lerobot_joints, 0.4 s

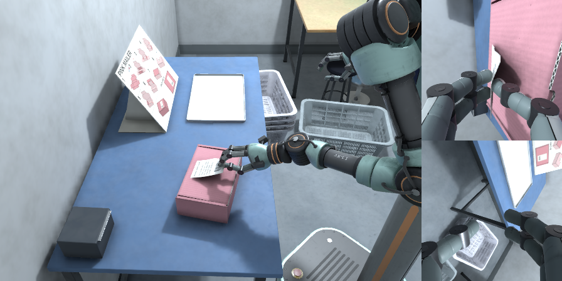R joints -35 24 133 23 -45 -5, 401 -229 188, 72 26 -64, 61 22 77, 30, tips 0 -24 146, 12 23 147, -12 23 147. L joints -42 -2 117 -69 -32 79, 351 348 128, 75 50 -42, -35 -24 -91, 0, tips 0 8 145, 12 -7 146, -12 -7 147. Torso joints 828. Base. Camera -208 881 877, 58 -50 -65, -67 -74 -2
{"right_j1.pos": -35.3, "right_j2.pos": 24.0, "right_j3.pos": 132.9, "right_j4.pos": 23.5, "right_j5.pos": -45.1, "right_j6.pos": -5.2, "right_grip.pos": 24, "right_thumb_x.pos": 0.0, "right_thumb_y.pos": -23.9, "right_thumb_z.pos": 145.5, "right_index_x.pos": 11.5, "right_index_y.pos": 22.7, "right_index_z.pos": 147.1, "right_middle_x.pos": -11.5, "right_middle_y.pos": 23.0, "right_middle_z.pos": 146.8, "left_j1.pos": -42.0, "left_j2.pos": -2.0, "left_j3.pos": 116.7, "left_j4.pos": -68.6, "left_j5.pos": -32.2, "left_j6.pos": 78.9, "left_grip.pos": 0, "left_thumb_x.pos": 0.0, "left_thumb_y.pos": 7.6, "left_thumb_z.pos": 145.3, "left_index_x.pos": 11.5, "left_index_y.pos": -6.9, "left_index_z.pos": 146.5, "left_middle_x.pos": -11.5, "left_middle_y.pos": -6.8, "left_middle_z.pos": 146.6, "t1.pos": 827.6, "forward.pos": 0.0, "left.pos": 0.0, "turn_left.pos": 0.0}

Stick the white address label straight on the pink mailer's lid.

{"right_j1.pos": -35.3, "right_j2.pos": 24.0, "right_j3.pos": 132.9, "right_j4.pos": 23.5, "right_j5.pos": -45.0, "right_j6.pos": -5.2, "right_grip.pos": 23, "right_thumb_x.pos": 0.0, "right_thumb_y.pos": -24.0, "right_thumb_z.pos": 144.9, "right_index_x.pos": 11.5, "right_index_y.pos": 22.8, "right_index_z.pos": 147.0, "right_middle_x.pos": -11.5, "right_middle_y.pos": 23.2, "right_middle_z.pos": 147.0, "left_j1.pos": -41.5, "left_j2.pos": -1.0, "left_j3.pos": 117.9, "left_j4.pos": -54.4, "left_j5.pos": -35.5, "left_j6.pos": 66.9, "left_grip.pos": 0, "left_thumb_x.pos": 0.0, "left_thumb_y.pos": 5.2, "left_thumb_z.pos": 144.4, "left_index_x.pos": 11.5, "left_index_y.pos": -5.1, "left_index_z.pos": 145.2, "left_middle_x.pos": -11.5, "left_middle_y.pos": -5.5, "left_middle_z.pos": 145.8, "t1.pos": 827.6, "forward.pos": 0.0, "left.pos": 0.0, "turn_left.pos": 0.0}
